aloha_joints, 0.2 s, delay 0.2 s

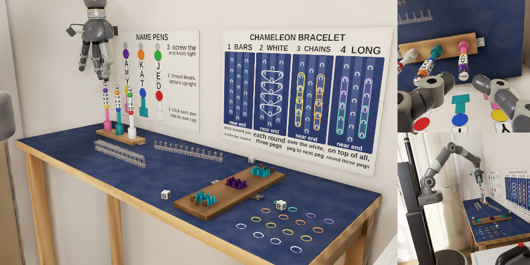R joints -16 38 14 79 -32 74 -59, 642 270 212, 3 -1 -100, 33 94 0, 21, tips 0 -24 176, 30 124 157, 0 21 178, -30 123 158. Torso joints 762. Base. Camera -156 -706 336, 78 57 -26, 59 -81 0
[-0.283, 0.666, 0.243, 1.384, -0.551, 1.288, -1.035, 0.14, 0.000, -0.024, 0.176, 0.030, 0.124, 0.157, 0.000, 0.021, 0.178, -0.030, 0.123, 0.158, 0.762, 0.000, 0.000, 0.000]

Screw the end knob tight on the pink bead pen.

[-0.174, 0.709, 0.401, 1.349, -0.660, 1.337, -1.808, 0.14, 0.000, -0.023, 0.176, 0.030, 0.125, 0.157, 0.000, 0.021, 0.178, -0.030, 0.125, 0.157, 0.762, 0.000, 0.000, 0.000]
